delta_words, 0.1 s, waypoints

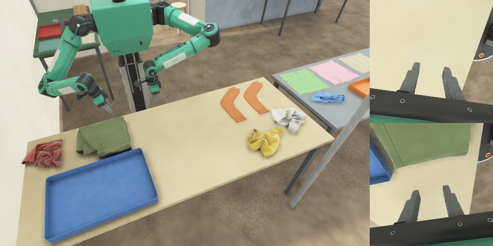R -441 839 945, 32 94 12, -35 0 94, 40. L -197 860 1048, 0 100 1, -35 -1 94, 40. Base. Camera 1870, -1 72 70, 100 2 0

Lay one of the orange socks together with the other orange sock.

R right 1 tipaway 0 L right 1 tipnear 1 B503610499
